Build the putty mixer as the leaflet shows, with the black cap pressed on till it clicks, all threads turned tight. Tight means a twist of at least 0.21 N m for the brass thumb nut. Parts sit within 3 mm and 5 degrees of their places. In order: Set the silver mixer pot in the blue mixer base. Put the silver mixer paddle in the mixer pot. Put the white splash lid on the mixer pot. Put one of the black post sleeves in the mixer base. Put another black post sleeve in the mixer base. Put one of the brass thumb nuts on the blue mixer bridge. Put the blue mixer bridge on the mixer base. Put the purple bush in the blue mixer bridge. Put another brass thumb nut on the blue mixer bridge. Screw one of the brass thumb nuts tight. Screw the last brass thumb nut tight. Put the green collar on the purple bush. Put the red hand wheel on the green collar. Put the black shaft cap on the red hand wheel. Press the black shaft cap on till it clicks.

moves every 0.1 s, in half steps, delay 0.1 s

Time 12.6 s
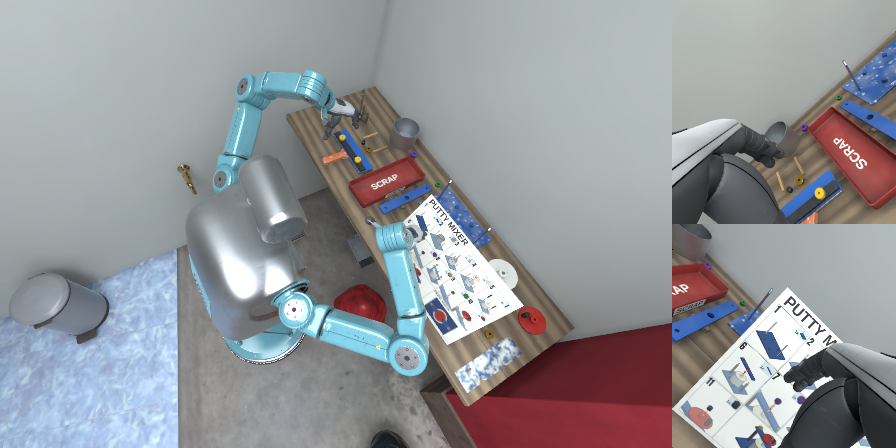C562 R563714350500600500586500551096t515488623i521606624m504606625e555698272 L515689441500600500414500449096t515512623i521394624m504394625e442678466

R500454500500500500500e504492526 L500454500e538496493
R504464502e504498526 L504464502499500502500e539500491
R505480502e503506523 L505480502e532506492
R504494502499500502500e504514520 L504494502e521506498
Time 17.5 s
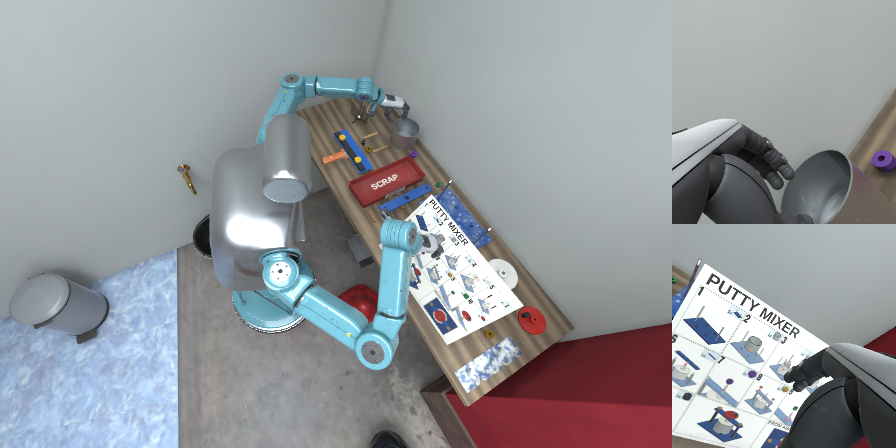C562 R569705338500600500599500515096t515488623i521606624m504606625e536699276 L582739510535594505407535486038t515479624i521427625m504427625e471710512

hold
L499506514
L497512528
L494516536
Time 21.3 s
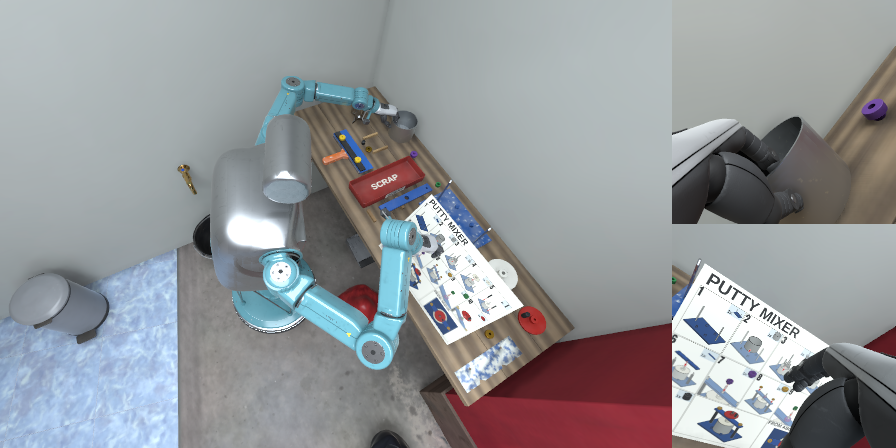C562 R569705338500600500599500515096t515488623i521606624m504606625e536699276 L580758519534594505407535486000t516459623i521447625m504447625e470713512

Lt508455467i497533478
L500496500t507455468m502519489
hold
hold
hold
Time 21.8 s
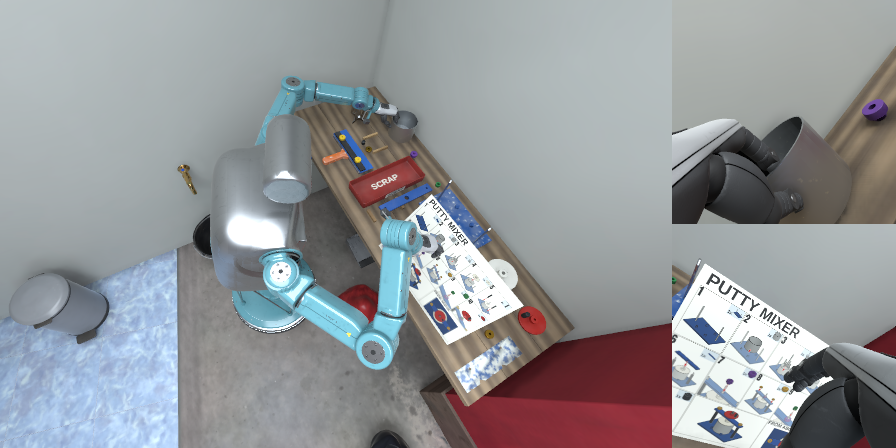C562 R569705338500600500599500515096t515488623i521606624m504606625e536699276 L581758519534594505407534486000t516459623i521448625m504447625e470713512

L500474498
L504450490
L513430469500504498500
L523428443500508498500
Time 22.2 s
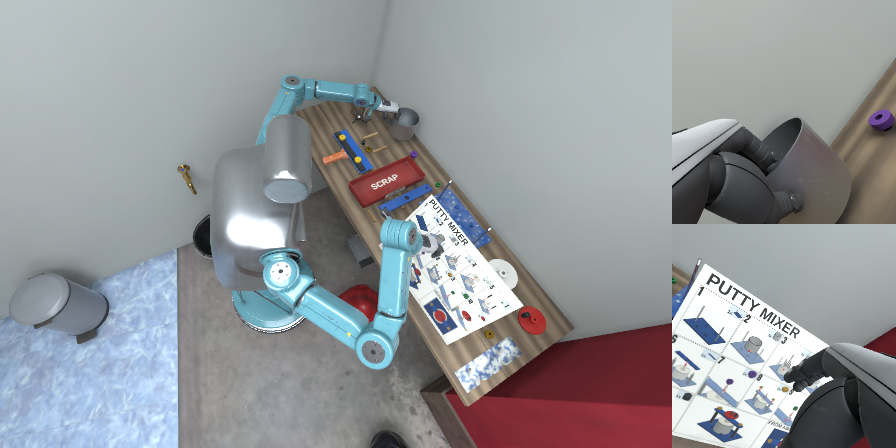C562 R569705338500600500599500515096t515488623i521606624m504606625e536699276 L581752518534594505407534486000t516459623i521447625m503447625e470712512

L531434423500512498500
L538446412502512498500
L540452408502512500500
L540452406500514498500
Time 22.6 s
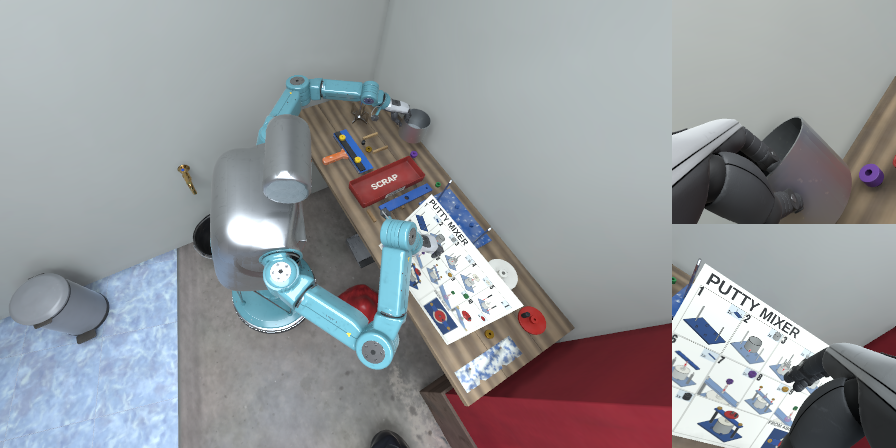C562 R569705338500600500599500515096t515488623i521606624m504606625e536699276 L588739502535594502406535494000t516459623i521448625m503447625e476711511

L538452406498514498500e555488480
L538452406500514498500
L538452408500512498500
L540454408500512498500m502519488
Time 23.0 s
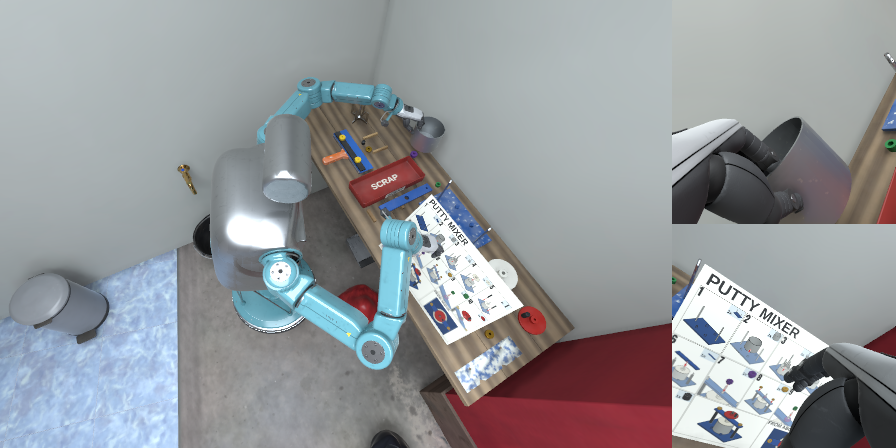C562 R569705338500600500599500515096t515488623i521606624m504606625e536699276 L596730482535594499406535503000t516459623i521448625m503447625e488709507

L540454408500512498500
L538452406500514498500
L538452406500514496500e562478455
L540454406500514496500e560472451
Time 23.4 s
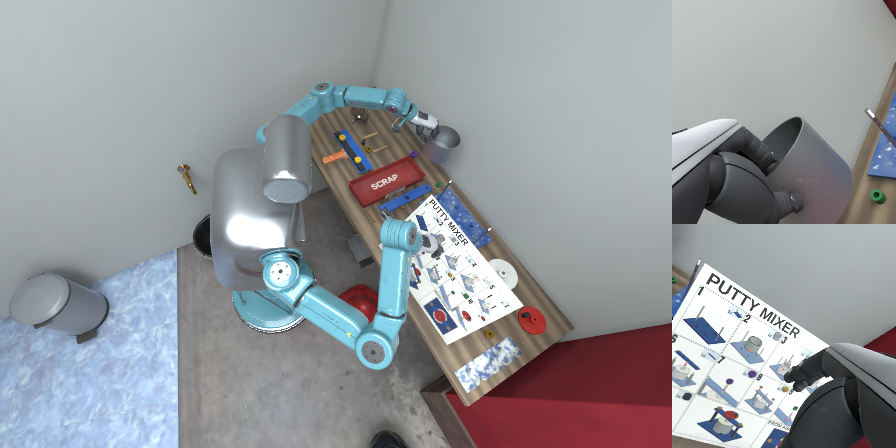C562 R569705338500600500599500515096t515488623i521606624m504606625e536699276 L604720463534594496407535512000t516459623i521448625m504447625e501707499

L540460406500512498500
L540466404500512498500
L540478400500514498500
L543488398500514498500
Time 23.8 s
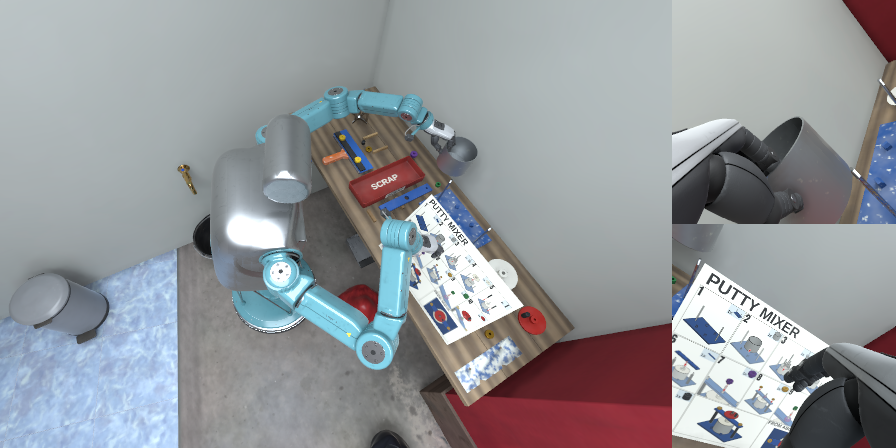C562 R569705338500600500599500515096t515488623i521606624m504606625e536699276 L613713443534594493409535520000t516459623i521448625m504447625e514702487

L543500398498514498500
L542512402498514498500t507456469m501520487
L536538414500512498500e533508435
L529564429500510498500e522522451
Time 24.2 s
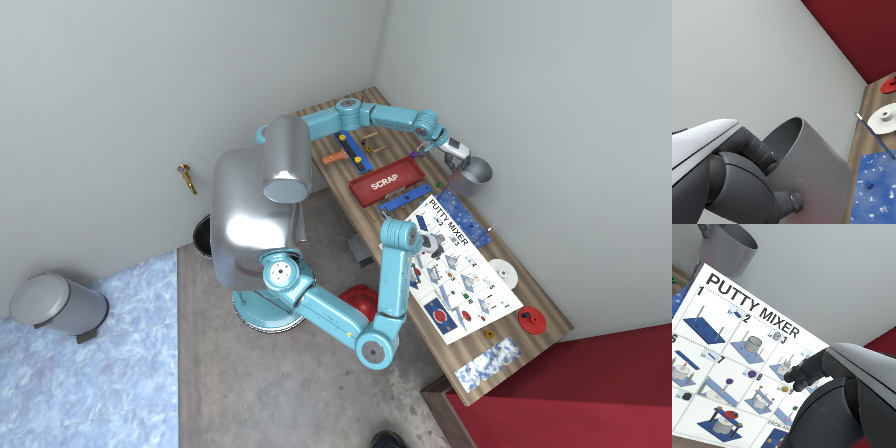C562 R569705338500600500599500515096t515488623i521606624m504606625e536699276 L622714422533594489411535529000t516459623i521448625m504447625e524701472

L520588451500506496500e513542471
L515600467500504496500e509552480
L511602476500504498500e503552486
L509594478
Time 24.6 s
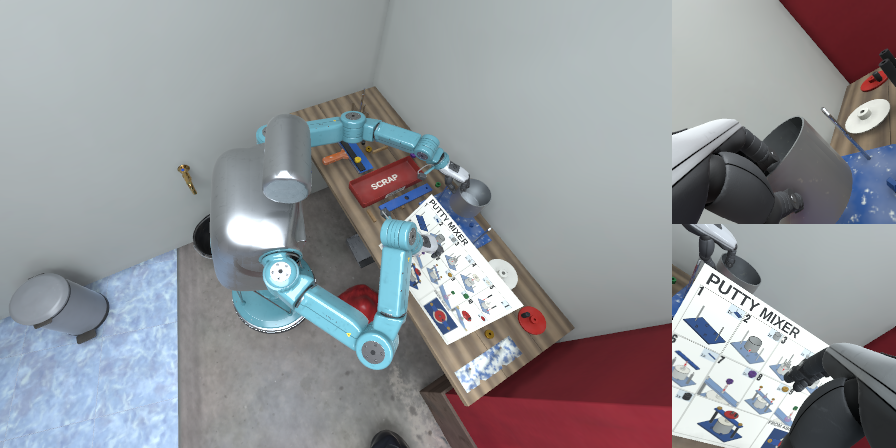C562 R569705338500600500599500515096t515488623i521606624m504606625e536699276 L626733412534593488413536534000t516459623i521448625m505447625e528708463

L507574482498502498500
L505554486498502498500
L502528494
L500508498
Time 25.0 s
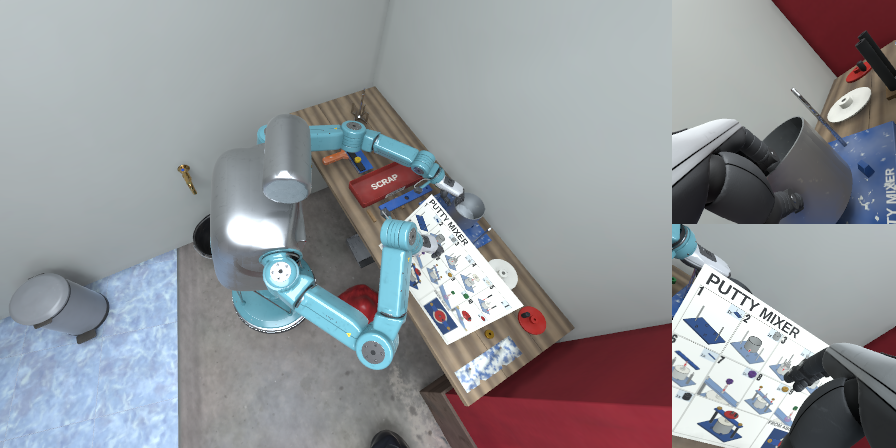C562 R569705338500600500599500515096t515488623i521606624m504606625e536699276 L627748408533593487413536535000t516459623i521448625m505447625e528716460

hold
hold
hold
L498500500
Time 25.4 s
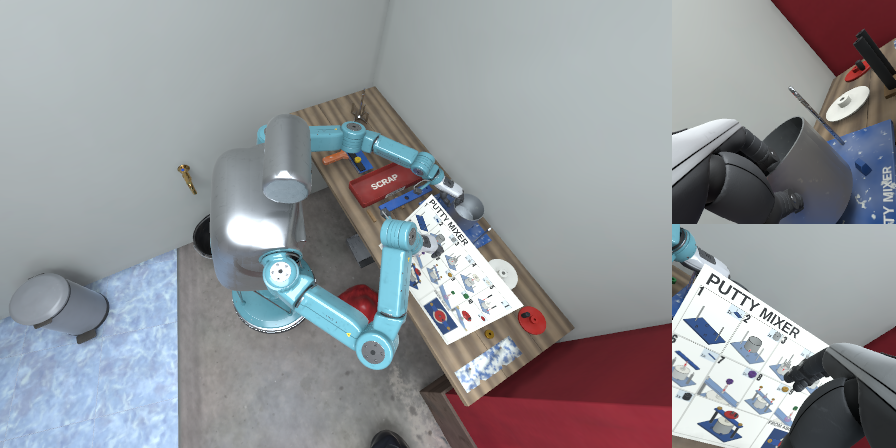C562 R569705338500600500599500515096t515488623i521606624m504606625e536699276 L627748408533593487413536535000t516459623i521448625m505447625e528717460

L494502500
L490506502498500498500
L490506502
L494508500498500498500
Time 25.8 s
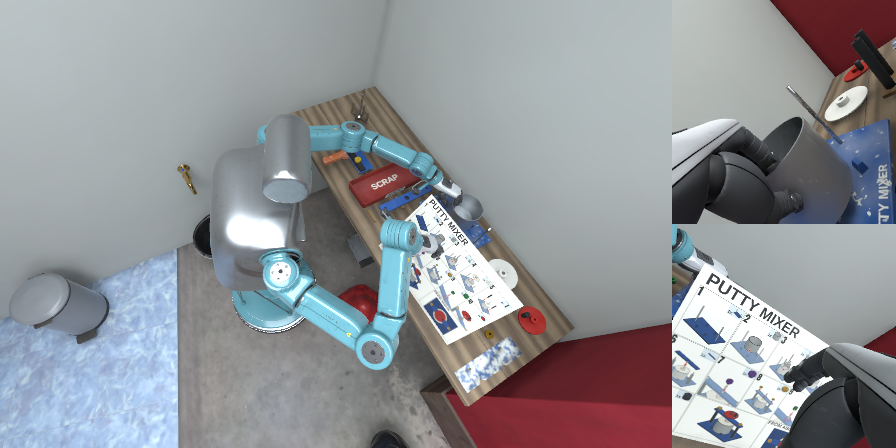C562 R569705338500600500599500515096t515488623i521606624m504606625e536699276 L626749409534593486414536535000t516459623i521448625m505447625e527718461

L498508498
L498510500
L500510502
L500510502
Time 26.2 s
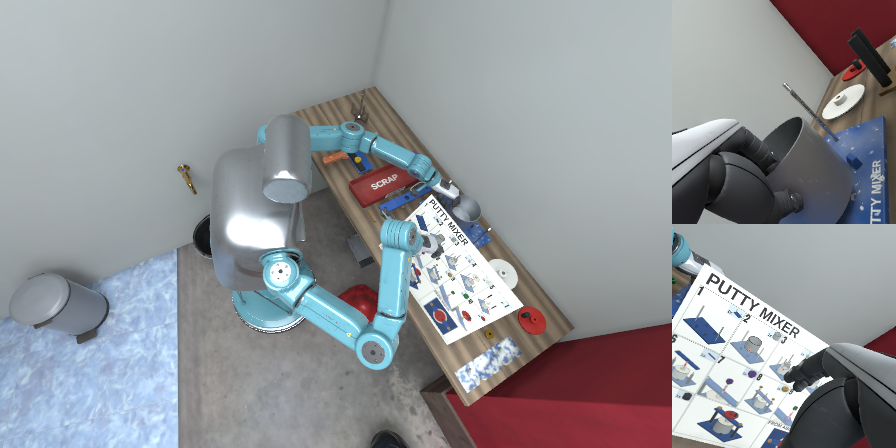C562 R569705338500600500599500515096t515488623i521606624m504606625e536699276 L626752408534593486414537535000t516459623i521448625m505447625e527719462

L500510500
L500510498
L500508500500500498500t506456470m501520486
L500508500
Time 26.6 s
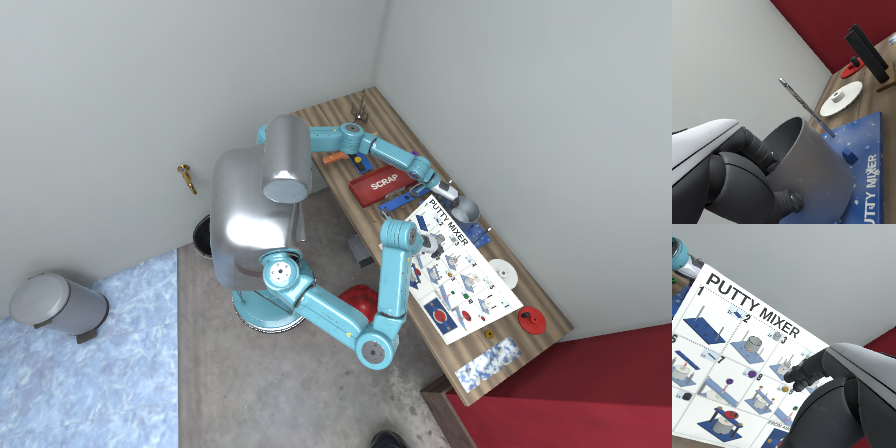C562 R569705338500600500599500515096t515488623i521606624m504606625e536699276 L626754408534593486414537535000t516459623i521448625m505447625e527721461

L498508500
L500508500
hold
L500498500
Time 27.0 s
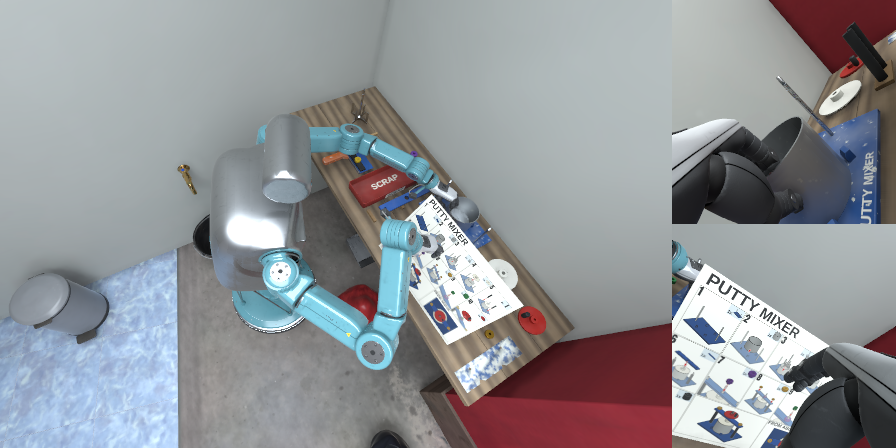C562 R569705338500600500599500515096t515488623i521606624m504606625e536699276 L626755408535593486414537535000t516459623i521448625m504447625e526722461

hold
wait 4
Lt506457472i497532479m502519487
L500500500500500500500t502477490i499516492m501510495
Lt500501500i499500500m500501500
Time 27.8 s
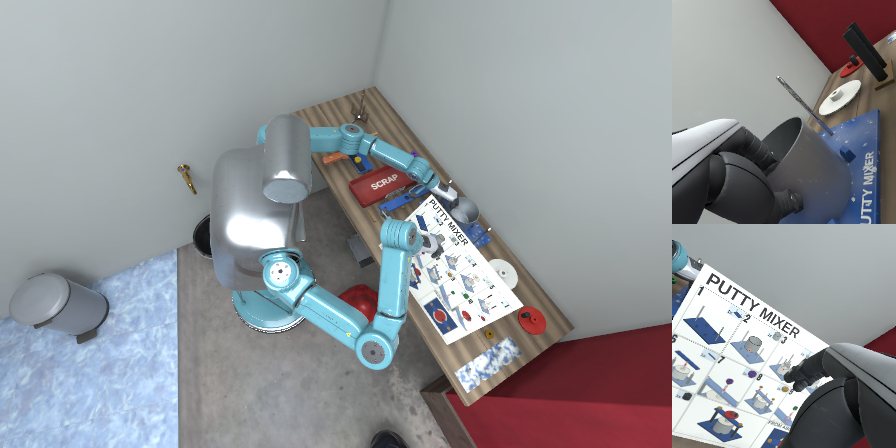C562 R569705338500600500599500515096t515488623i521606624m504606625e536699276 L626755408534593486414537535000t515459623i521448625m504447625e526722461

Li501499500m500499500
Lt501501500i503499500m500499500
Lt501501499i501498499m500498499
Lt500502499i501497499m500497499
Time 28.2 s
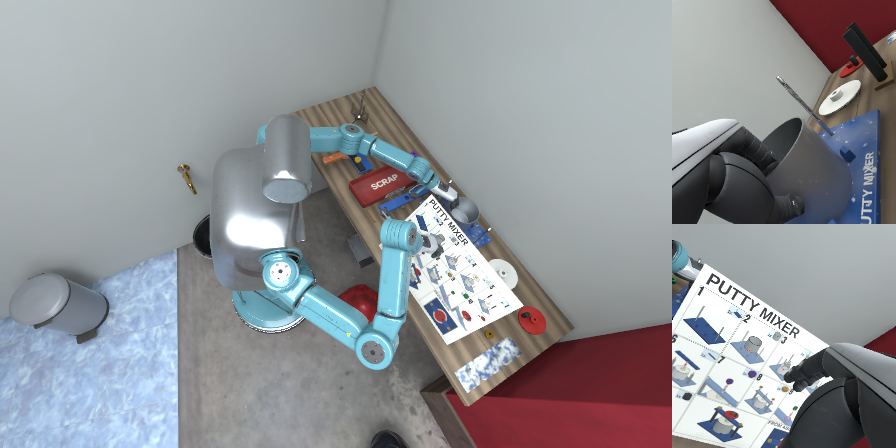C562 R569705338500600500599500515096t515488623i521606624m504606625e536699276 L626755408534593486414537535002t515462624i520445625m504445626e526721461

Lt500509500i501490500m500490499
Lt500514501i501488501m500488500
Lt500510502i500491501m500491501
Lt500505501
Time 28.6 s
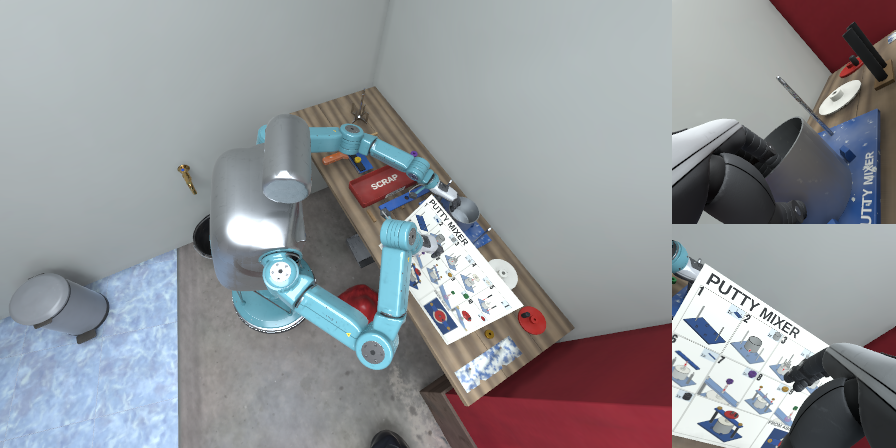C562 R569705338500600500599500515096t515488623i521606624m504606625e536699276 L626755408534593486414537535018t515469623i521437625m504436625e526721461

hold
hold
Lm501500500
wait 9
L500486500
L500462500
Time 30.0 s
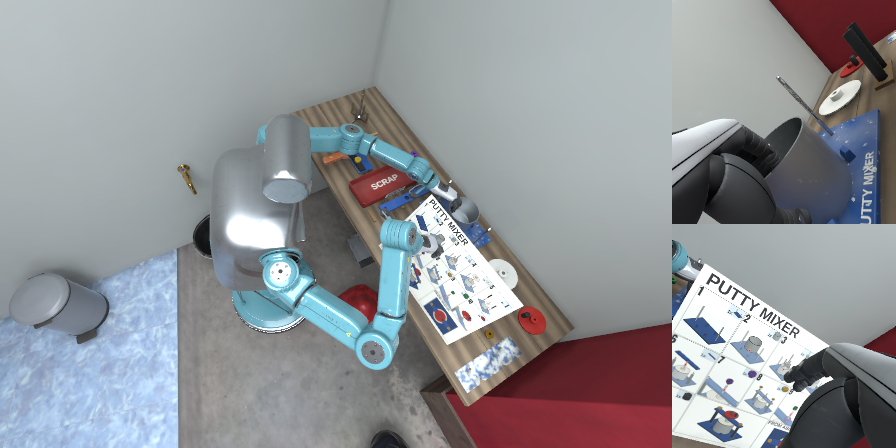C562 R569705338500600500599500515096t515488623i521606624m504606625e536699276 L626755408534593486414537535027t515474624i521433625m504432626e526722461

L500442500
L500432500
L500446502
L500474500
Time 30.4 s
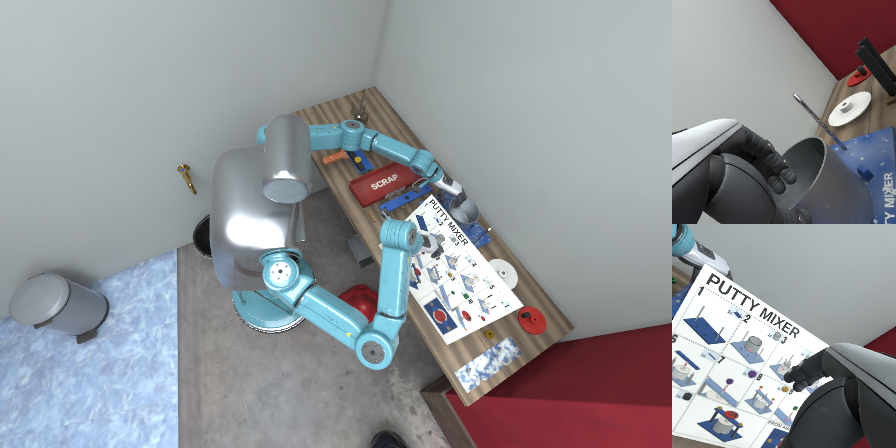C562 R569705338500600500599500515096t515488623i521606624m504606625e536699276 L626743408534593486414537535027t515474624i521433625m504432626e527717462

L500494500
hold
hold
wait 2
L500504500
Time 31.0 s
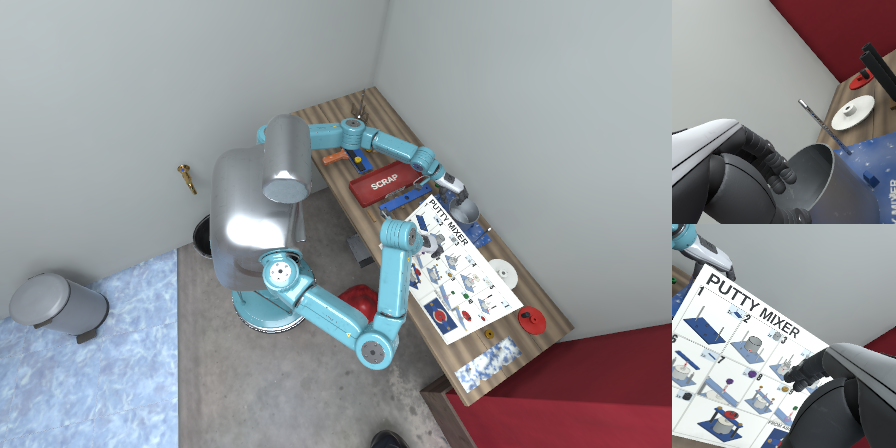C562 R569705338500600500599500515096t515488623i521606624m504606625e536699276 L626741408534593486414537535027t515474624i521433625m504432626e527715462

hold
hold
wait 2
Lt500504501i500493502m500505497
Lt500516502i498480502m500518484
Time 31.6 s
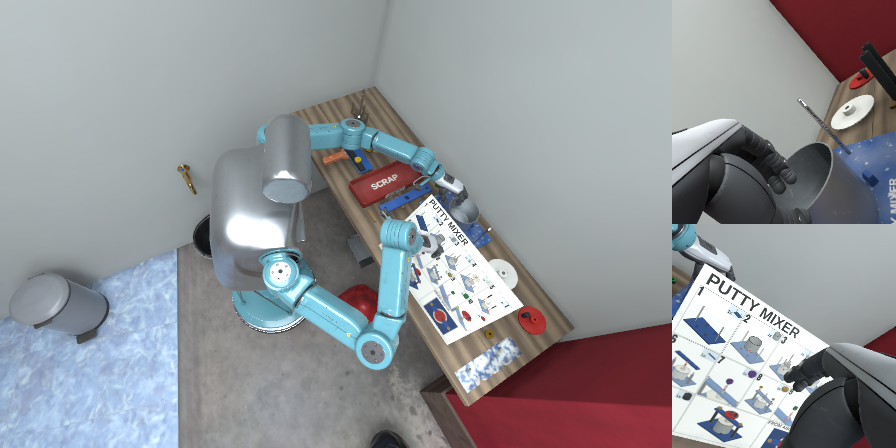C562 R569705338500600500599500515096t515488623i521606624m504606625e536699276 L626742408534593486414537535027t515474624i521433625m504432625e527715462

Lt500529501i496469500m501523467
Lt500533498i495470497m502518456
Lt500524496i496480496m502508469
Lm501500483
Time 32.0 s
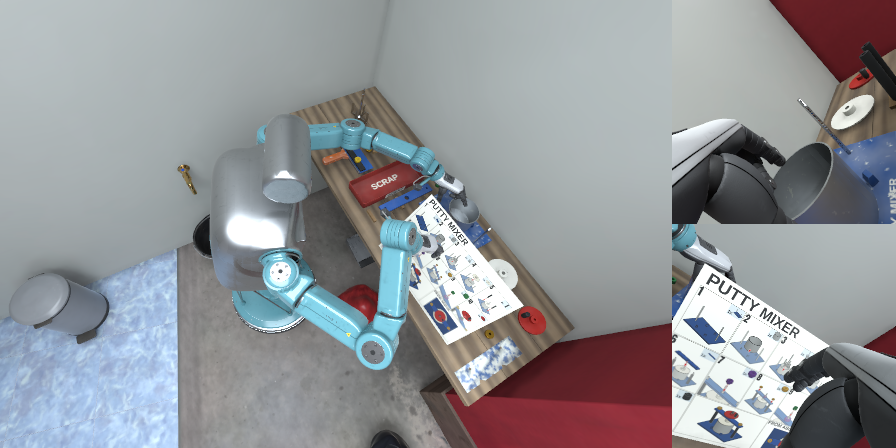C562 R569705338500600500599500515096t515488623i521606624m504606625e536699276 L626742408534593486414537535061t515504625i517399626m506457586e527715462

Lm500499493
hold
hold
L498498504t500498501
L489490520500496500500t500488502i499506502
